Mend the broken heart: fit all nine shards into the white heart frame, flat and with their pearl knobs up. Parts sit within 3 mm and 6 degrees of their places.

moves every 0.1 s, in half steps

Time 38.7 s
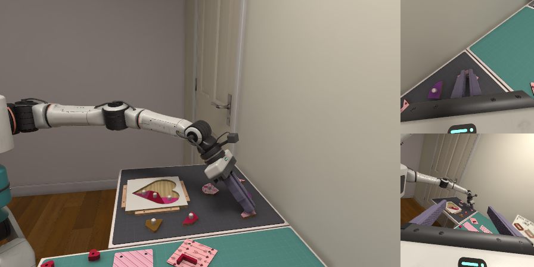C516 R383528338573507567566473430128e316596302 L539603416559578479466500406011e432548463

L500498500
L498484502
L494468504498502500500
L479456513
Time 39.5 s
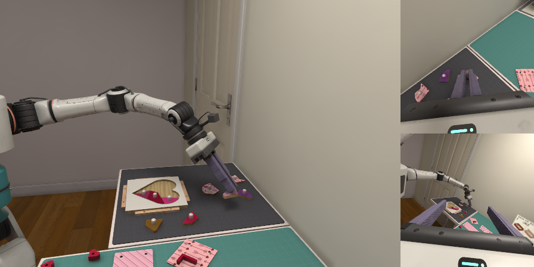C516 R383528338573507568567473431128e316596302 L524591424560577477465500406011e429539486

L406488549500502502500
L402492551e455494598
L402496551500502502500
L404498549
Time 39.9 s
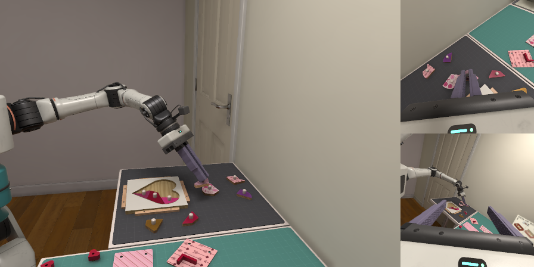C516 R383528338573507568567473431128e316596302 L503589434559577476464500407011e419538508

L404500549502502502500
L404502551502502502500
L404506551500502502500
L404508551500502502500
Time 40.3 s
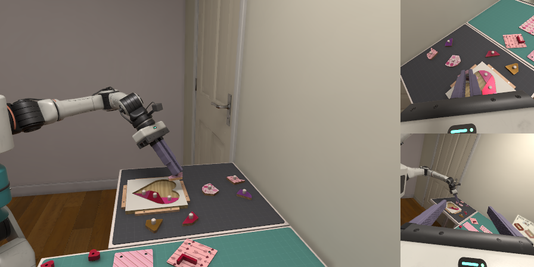C516 R383528338573507568567473431128e316596302 L482590445559577476462500407011e406545524

L406510549
L422518542500502502500
L444530531
L467538518502502502500
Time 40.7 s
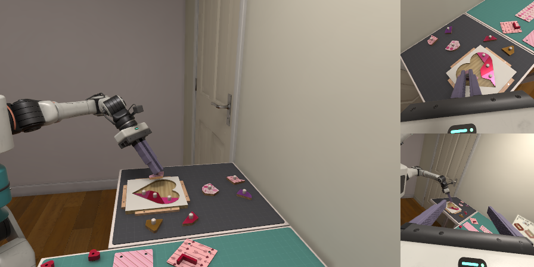C516 R383528338573507568567473431128e316596302 L467594453559577475461499408010e392553534

L484540509
L494528502
L498512502
L500502500
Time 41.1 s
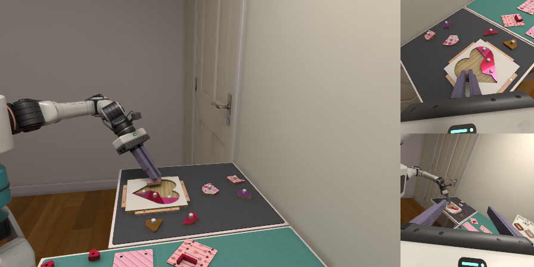C516 R383528338573507567566473430128e316596302 L465599454558578475461500408010e390554536

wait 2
L502502502
L502506502
L502510502
L500512502
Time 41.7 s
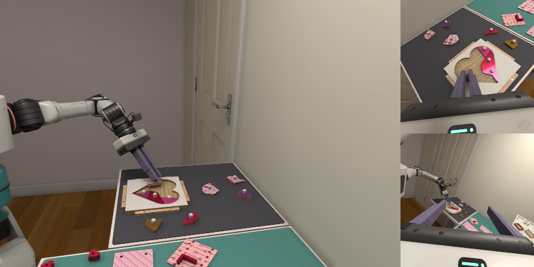C516 R383528338573507567566473430128e316596302 L466600454558577475461500408010e390554536

L498512502
L498510500
L498506500
hold
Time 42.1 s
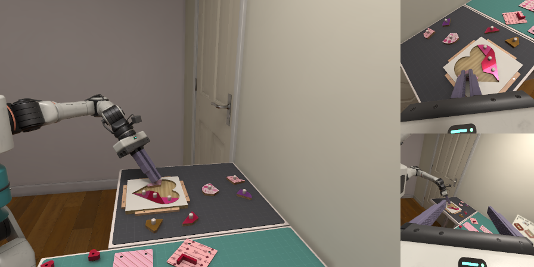C516 R383528338573507567566473430128e316596302 L465602454558577475461500408011e389555536

hold
L500502500500500502513
hold
hold
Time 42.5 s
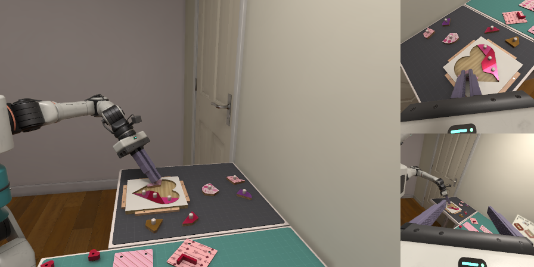C516 R383528338573507567566473430128e316596302 L465602454558578476461500408010e389555536

hold
hold
L502488500
L504472500500498500500
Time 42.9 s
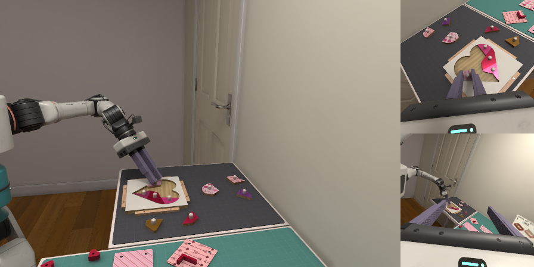C516 R383528338573507567566473430128e316596302 L465602454558578475461500408023e389555536

L522464497
L546462494500496500500
L570470490500494500500
L587480488500494500500
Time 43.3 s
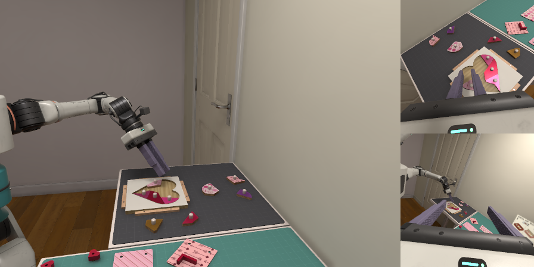C516 R383528338574507567566473430128e316596302 L475594453558578477464500407023e396551532

L597488487500496500500e554466457
L599492487500496500500e554464453
L599492487500494498500e551464449
L599496487500494498500
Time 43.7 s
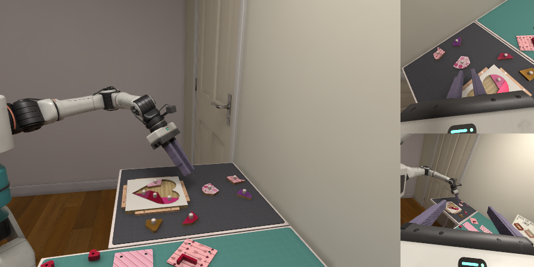C516 R383528338574507567566473430128e316596302 L496592450559578479467500406023e409543522

L599498487500494498500
L599504487500494498500
L599506487500494498500
L597508487500494500500
